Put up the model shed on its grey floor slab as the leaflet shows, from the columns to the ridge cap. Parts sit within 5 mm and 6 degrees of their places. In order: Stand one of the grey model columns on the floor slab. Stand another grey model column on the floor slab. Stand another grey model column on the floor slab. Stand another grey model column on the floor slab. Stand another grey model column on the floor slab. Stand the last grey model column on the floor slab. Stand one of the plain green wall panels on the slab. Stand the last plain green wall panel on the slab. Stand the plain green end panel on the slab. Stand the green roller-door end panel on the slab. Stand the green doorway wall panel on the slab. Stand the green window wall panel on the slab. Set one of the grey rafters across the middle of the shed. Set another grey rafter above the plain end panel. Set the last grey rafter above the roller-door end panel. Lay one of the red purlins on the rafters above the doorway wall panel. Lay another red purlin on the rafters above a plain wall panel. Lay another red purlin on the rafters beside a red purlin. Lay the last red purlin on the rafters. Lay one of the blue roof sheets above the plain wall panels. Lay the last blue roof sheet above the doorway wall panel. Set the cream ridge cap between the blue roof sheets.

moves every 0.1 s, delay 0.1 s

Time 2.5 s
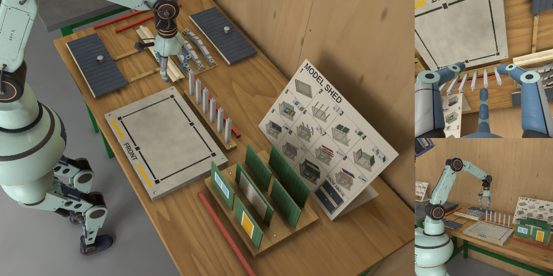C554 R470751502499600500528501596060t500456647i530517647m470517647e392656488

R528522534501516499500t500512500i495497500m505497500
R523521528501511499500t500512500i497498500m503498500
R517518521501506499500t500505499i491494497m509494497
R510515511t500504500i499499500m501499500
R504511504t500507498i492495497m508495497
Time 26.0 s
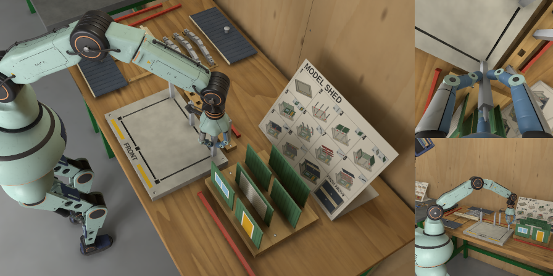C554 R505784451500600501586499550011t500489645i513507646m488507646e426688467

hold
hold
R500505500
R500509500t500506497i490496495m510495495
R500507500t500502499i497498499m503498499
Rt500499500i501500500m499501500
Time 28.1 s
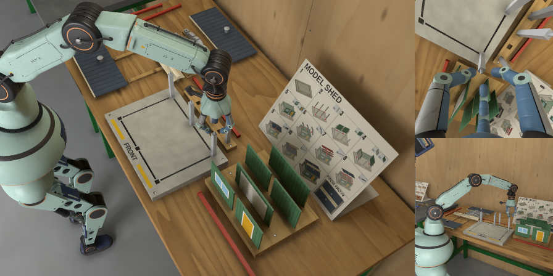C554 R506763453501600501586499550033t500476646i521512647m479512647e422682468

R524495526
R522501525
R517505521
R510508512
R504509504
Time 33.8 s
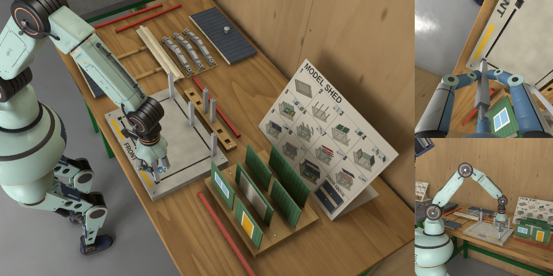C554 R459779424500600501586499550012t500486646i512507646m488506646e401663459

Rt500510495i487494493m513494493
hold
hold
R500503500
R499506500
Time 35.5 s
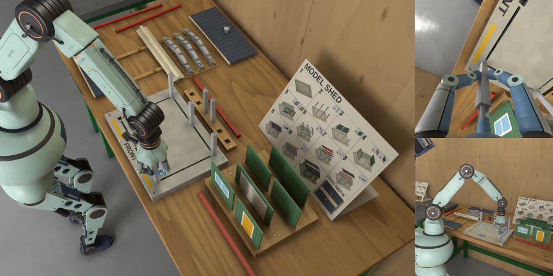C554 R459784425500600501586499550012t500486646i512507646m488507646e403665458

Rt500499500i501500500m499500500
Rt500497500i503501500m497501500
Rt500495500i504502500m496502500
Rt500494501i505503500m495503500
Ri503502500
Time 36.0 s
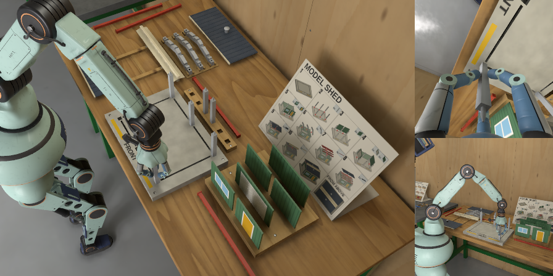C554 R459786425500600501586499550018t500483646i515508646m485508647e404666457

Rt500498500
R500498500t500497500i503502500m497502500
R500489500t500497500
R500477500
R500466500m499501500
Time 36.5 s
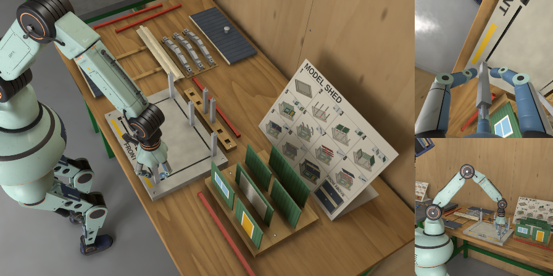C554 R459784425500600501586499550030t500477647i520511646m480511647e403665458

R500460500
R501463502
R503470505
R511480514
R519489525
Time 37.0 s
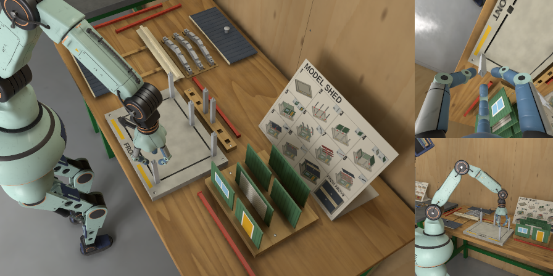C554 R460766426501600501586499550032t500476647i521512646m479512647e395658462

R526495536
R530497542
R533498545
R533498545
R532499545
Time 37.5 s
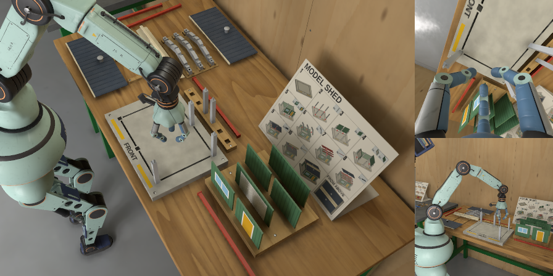C554 R474762445500600500586500550032t500476647i521512646m479512647e400661469

R533499546
R533498546
R534498546
R533499544
R530501541
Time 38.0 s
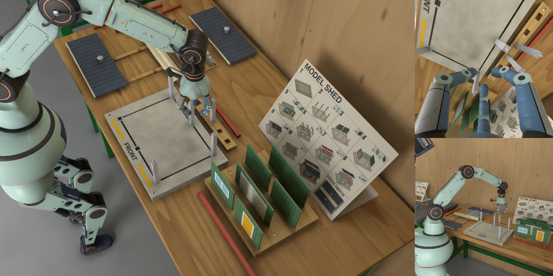C554 R491761470500600500586500550032t500476647i521512646m479512647e411669477

R525503535
R521506528
R512508516
R505509506
R501506501
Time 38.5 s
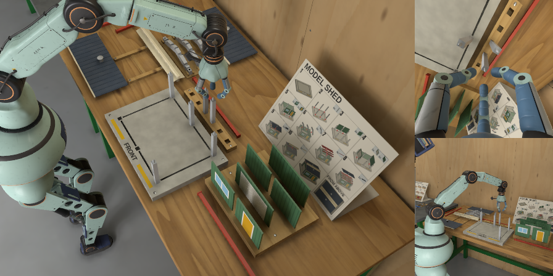C554 R504763487500600500586500551032t500476647i521512646m479512647e420679483

hold
hold
hold
hold
R500506500
R500513500500499500500
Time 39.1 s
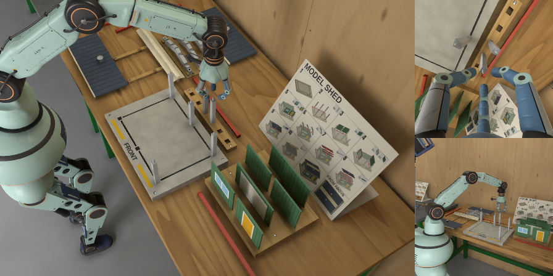C554 R504765487500600501586499551032t500476647i521512646m479512647e420679483

R500523500
R500531500
R500536500
R500534500
R500527500
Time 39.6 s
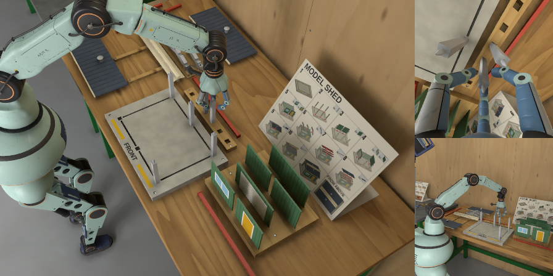C554 R504780487500600501586500551032t500476647i521512646m479512647e423684484

R500517500
R499508500
hold
hold
Rt500505500i496498500m505497500
hold
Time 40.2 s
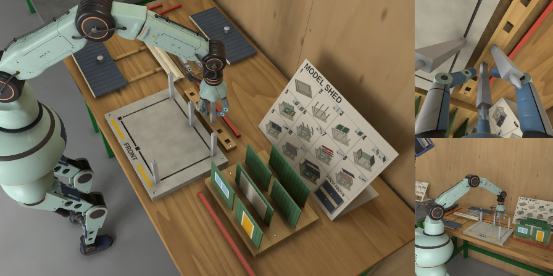C554 R504786487500600501586499551032t500476647i521512646m479512647e425687484

Rt500505500i496498500
Rt500505500i496498500m505497500
Rt500505500i496498500m505497500
Rt500505500i496498500m505497500
Rt500505500i496498500m505497500
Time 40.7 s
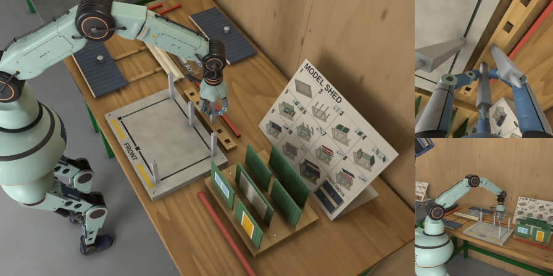C554 R504786487500600501586499551017t500484647i515509647m486508647e425687484

Rt500501499i498499499m502499499
Rt500505497i493496496m507496495
Rt500509495i488493493m512493492
R500499500t500511494i486492492m514492491
R500493500t500510495m514493492
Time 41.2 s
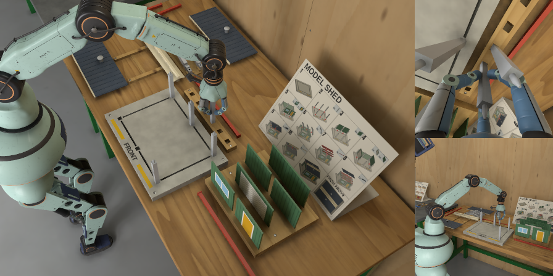C554 R504786487500600501586499551012t500487646i514507646m488506646e425687484

R500486500
R499479499m513493493
R497475498
R492472492
R486475486
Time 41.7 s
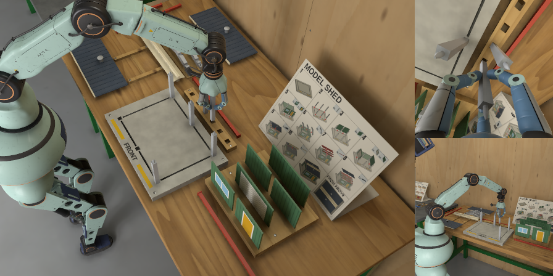C554 R503777486500600501586499551011t500487646i514507646m489506646e423683483

R478480477
R471488471
R465494467
R461499467
R458501470
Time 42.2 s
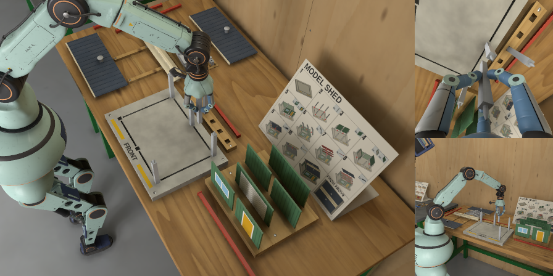C554 R490769474501600501586499551011t500487646i514507646m489506646e412670478

R456501473
R454501479i486494493
R452502484499501501500
R449502488
R449502492
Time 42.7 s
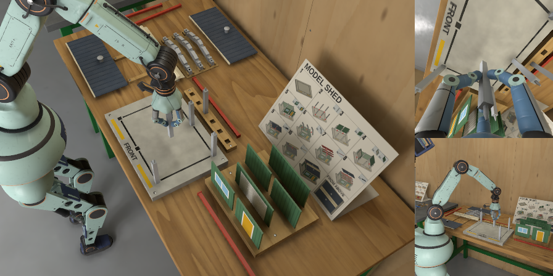C554 R466770460501600501586499551011t500487646i513507646m489506646e396658475

R452506495
R458510496
R469515497
R481518499
R491517499
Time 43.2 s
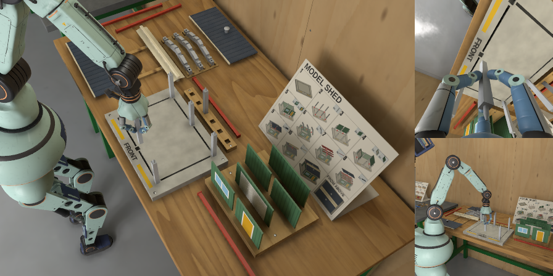C554 R443774457501600500586499550011t500487646i513508646m488506646e383651476

R497511499
R500506500
Ri486493492m514494493
hold
hold
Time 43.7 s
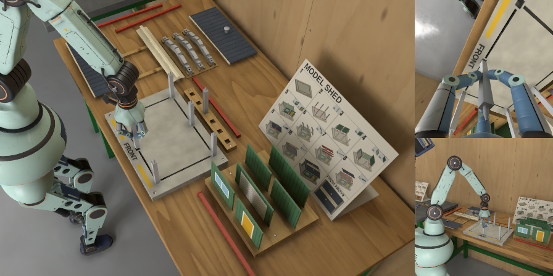C554 R440780457500600500586500550011t500488646i513508646m489506646e386652475

hold
R500502500501500500500
R499504500
R499505500
R500505501
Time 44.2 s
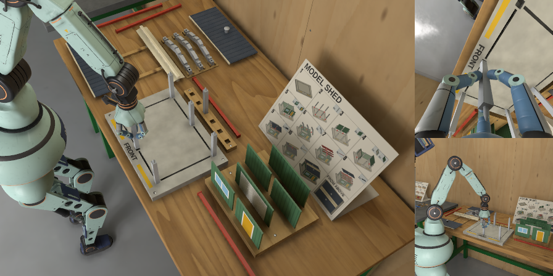C554 R440781457500600501586499550011t500488646i513507646m489507646e386652475

R500507501
R500508500
hold
R500501500
hold
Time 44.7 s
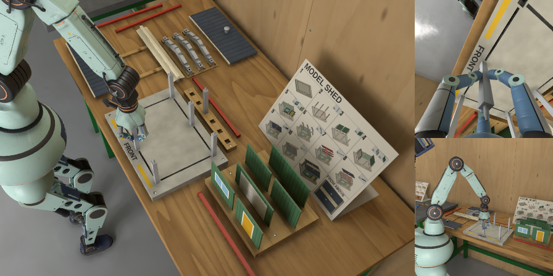C554 R440783457500600501586499550011t500488646i513507646m489507646e389653474

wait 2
R500505500
R500509500t500506497i489495494m511496494
R500507500t500502499i496498498m504498498
Rt500499500i501500500m499500500
Rt500497500i503501500m497502500
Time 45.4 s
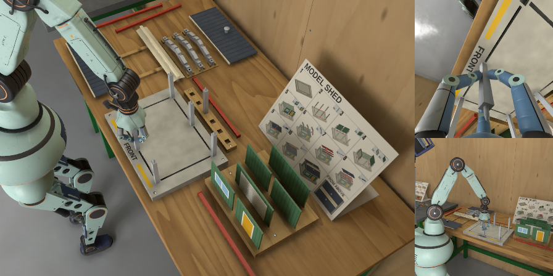C554 R440786457500600501586499550012t500487646i514508646m488507646e390654474

Rt500495500i504502500m496503500
Rt500493500i505503500m494504500
Ri502502500
Rm497501500
R500498500t500496500i502502500m497502500
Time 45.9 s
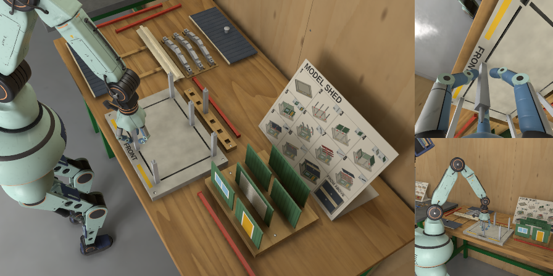C554 R440786457500600501586499550026t500480646i519510646m482510646e391654474

R500489500t500497501
R500479500
R500467500
R500460500
R501459500
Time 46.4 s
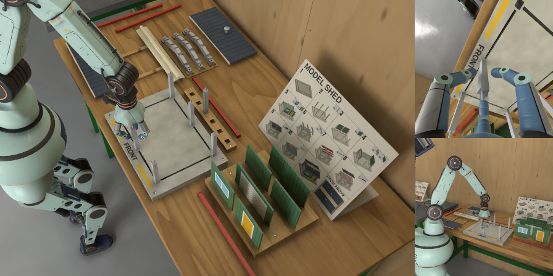C554 R440778457500600501586499550032t500476647i521512646m479512646e384651475

R503465502
R511472507500498500500
R520481514500496500500
R531488522500492500500
R539495527500489501500
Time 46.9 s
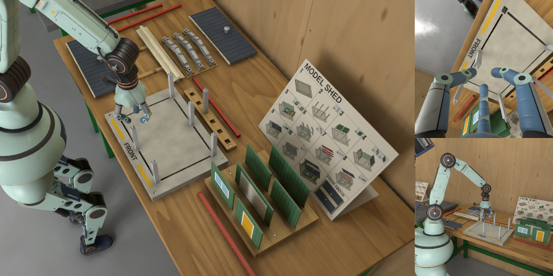C554 R445760460501600501585499553032t500476647i521512646m479512646e376648478

R543499530500488500500
R544501531501488500500
R544502531501487499500
R544503530500487499500
R544502531500487499500
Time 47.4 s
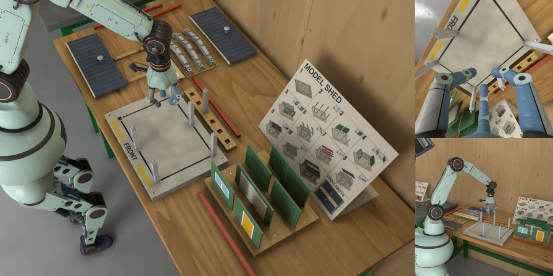C554 R467759476500600501571500570032t500476647i521512646m479512646e392655481

R544502531501487499500
R542503530501488499500
R539505527500489499500
R534507523500492499500
R526508518
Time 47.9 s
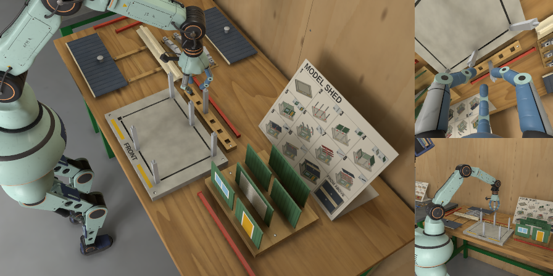C554 R490761492499600500553500585032t500476647i521512646m479512646e409668486

R515509510501499499500
R506509504
hold
R500502500500500500500
hold
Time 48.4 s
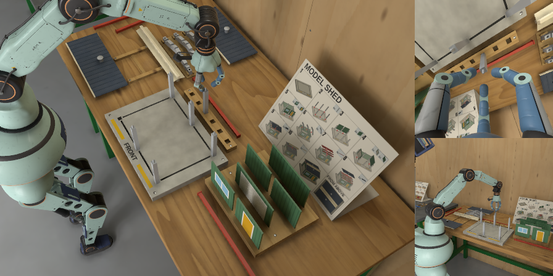C554 R497765498500600501550499587032t500476647i521512646m479512646e416675488

hold
hold
R500505500
R500513500
R500524500
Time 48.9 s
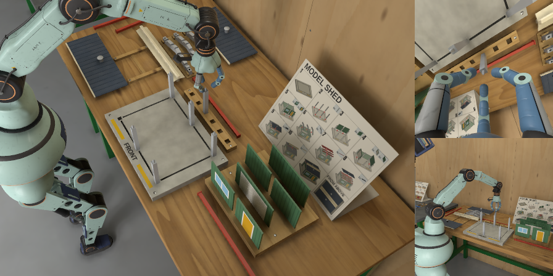C554 R497766498500600501550499587032t500476647i521512646m479512646e416675488

R500532500
R500536500
R500535500
R500527500
R500518500
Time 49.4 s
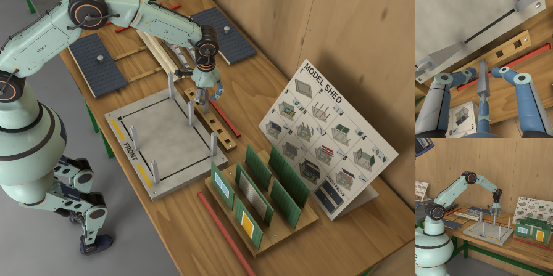C554 R497783498500600501550500587032t500476647i521512646m479512646e421681489

R500508500
hold
R500500500
Rt500505500i497498500m504498500
hold
Rt500506500i496498500m504497500
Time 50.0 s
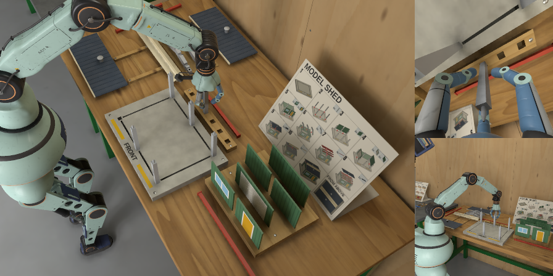C554 R498787498500600501550499587031t500477647i520512646m480512646e422683489

Rt500506500i496498500m504497500
Rt500505500i496498500m504497500
Rt500506500i496498500m504498500
Rt500506500i496497500m505498500
Rt500500499i496497500m500500499
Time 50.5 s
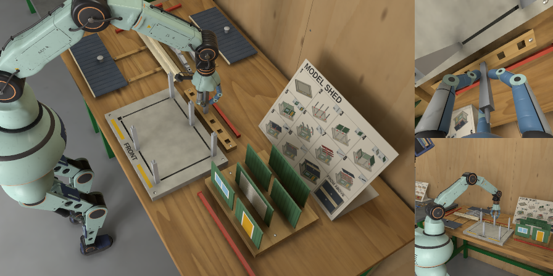C554 R498786498500600501550499587016t500486647i515509646m485509647e422683489

Rt500503498i498499499m503497498
Rt500508496i493496496m508494495
Rt500510496i491495495m512493495
Rm511493494
R500496500
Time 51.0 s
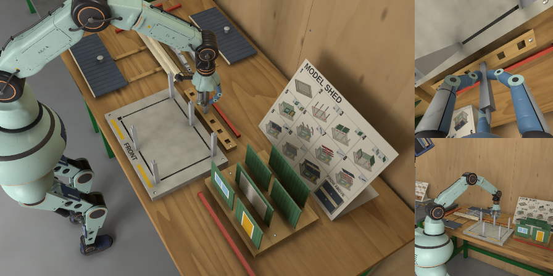C554 R498787498500600501550499587013t500488647i513507646m486509647e422683489

R500489500i491496495
R499482500
R498475500
R493473499
R485473498
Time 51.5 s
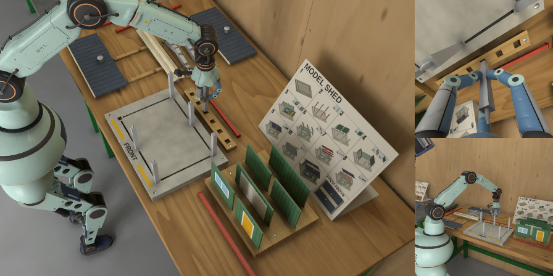C554 R497779498500600501550499587012t500488647i513507646m487509647e419679489

R473479497
R463487496i490497495m510491494
R455494496
R451500495t500509496i489496495m511491494
R449503495t500510495i488496494m512490493
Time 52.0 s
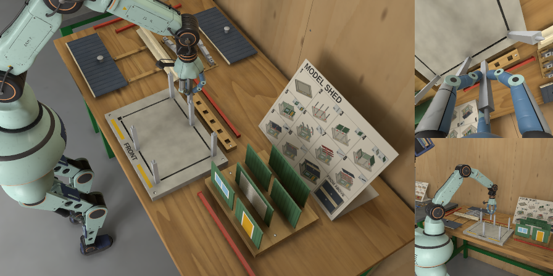C554 R481770496500600501550499587012t500488647i512507646m487508647e406665487

R448504495t500511494i487495493m514490492
R448504495
R448504494
R448504494
R448504495
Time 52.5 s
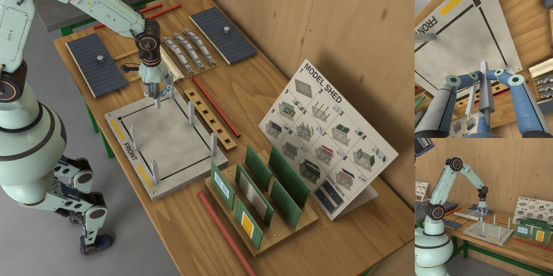C554 R453772493501600501550499587012t500489646i512507646m487508647e387653486

R449505495
R451505495
R458507496t500509496i489496495m512490493
R467509497t500510495i488495493m513490492
R479510497t500509496i489496495m512490493
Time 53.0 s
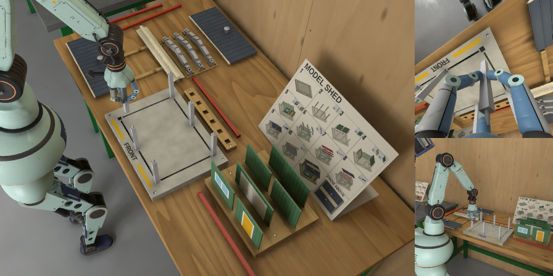C554 R427775490501600501550499587012t500489646i512507646m487508647e371647484

R490510498t500507497i491498496m510491494
R498507500
Rm510492494
R500501500
hold
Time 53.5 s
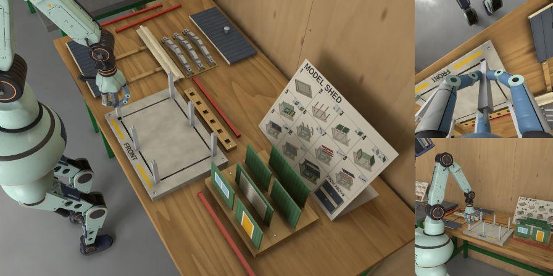C554 R421779489500600501550499587012t500488647i512508646m486508647e370647484

hold
hold
R500501498500501500500
R500503497500503499500
R500504498
R500505499
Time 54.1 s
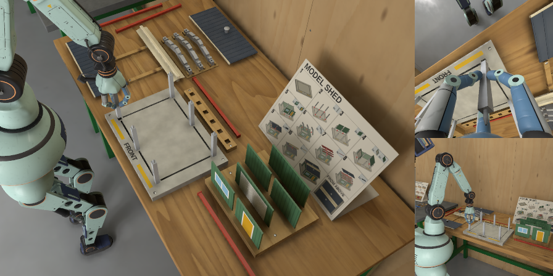C554 R421780488500600501552499586012t500488647i512508646m486508647e371647484

R500505500
R500505500
R500506500
R500507500
hold
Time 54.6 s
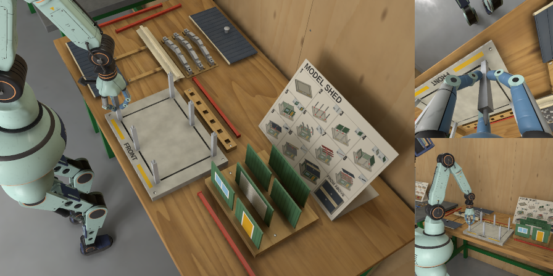C554 R421783488501600501552499585012t500488647i512508646m486508647e374648484

R500501500t499508496i492497496m512492493
hold
hold
hold
R500505500
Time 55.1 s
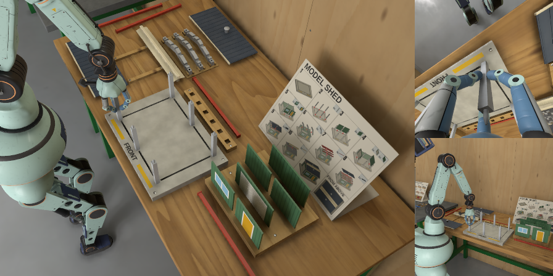C554 R421784488501600501552499585012t500488647i512508646m486508647e375648485

R500509500t499506497i494498497m509494495
R500507500t500502499i498499499m503498499
Rt500499500i501500500m499500500
Rt500497500i503502500m497501500
Rt500495500i504503500m496502500
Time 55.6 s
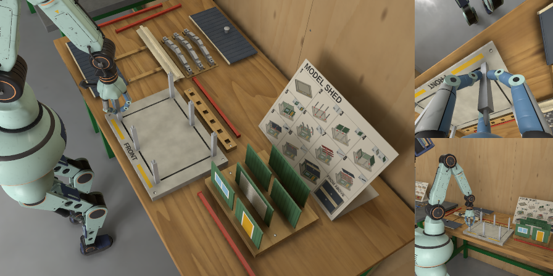C554 R421786488501600501552499585014t500487647i513508646m486509647e377649485

Rt500491500i506504501m494503500
Rt500493500i503501501m497501500
Rm499500500
R500499500t500497500i503501500m498501500
R500495500
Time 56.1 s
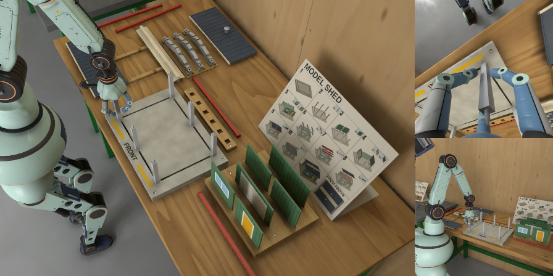C554 R421787488501600501552499585028t500478647i518511647m480511647e377649485

R500488500t500498500
R500479500
R500472500
R500465500
R500463500
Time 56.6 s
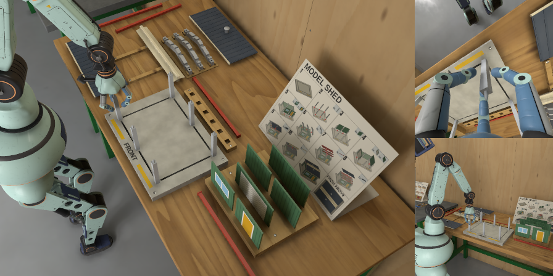C554 R421778488501600501552499585033t500476647i521512646m479512647e369646484

R500463500
R500469500
R500477500
R500485500
R501493500
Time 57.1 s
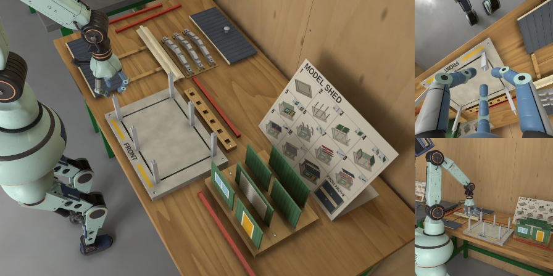C554 R421761488501600501552499585033t500476647i521512646m479512647e353644482

hold
R500500500
hold
hold
B500499500
B500496500
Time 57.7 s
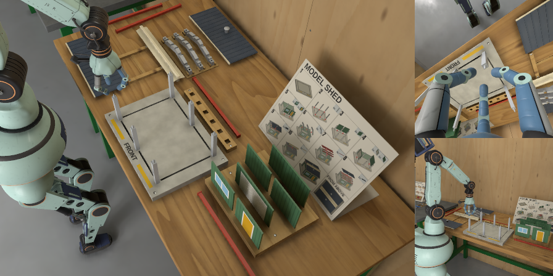C554 R421759488501600501552499585033t500476647i521512646m479512647e352643482

B500493500
B500491501
B500489501
B500486501
B501484500
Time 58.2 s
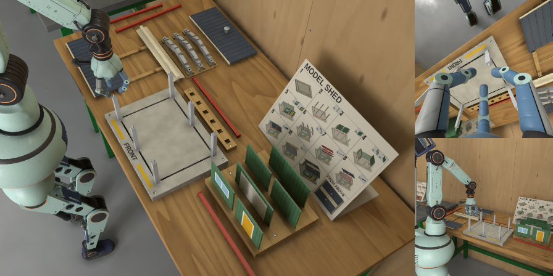C554 R423759485501600501552499585033t500476647i521512646m479512647e354643479

B501481501
B500479501
B500477501
B501475501
B501472501
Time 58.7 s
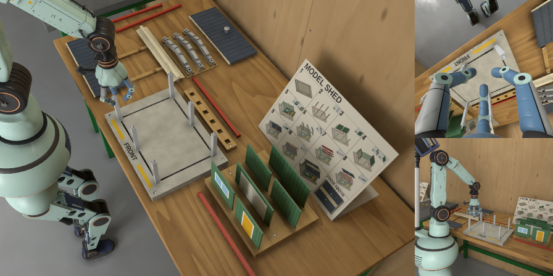C554 R427759476501600501552499585033t500476647i521512646m479512647e359643469

B501470502
B500469502
B500467502
B501466501
B501464501
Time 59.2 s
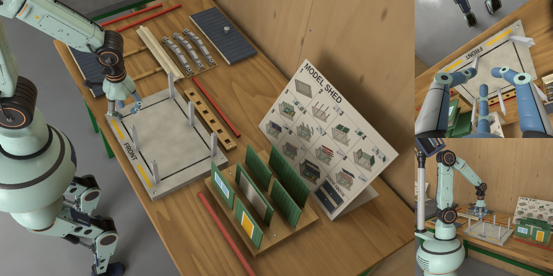C554 R435759462501600501551499586033t500476647i521512646m479512647e366643455

B501463502
B501463502
B501462502
B501461502
B501460502
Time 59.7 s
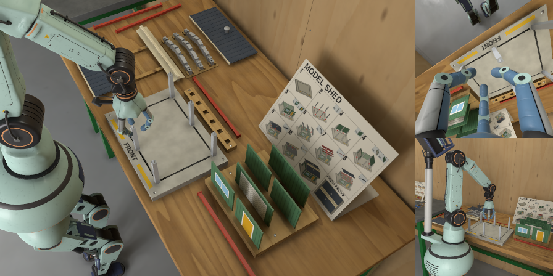C554 R445759445501600501551499586033t500476647i521512646m479512647e376643437

B501460502
B500460502
B500460502
B501460502
B501461502
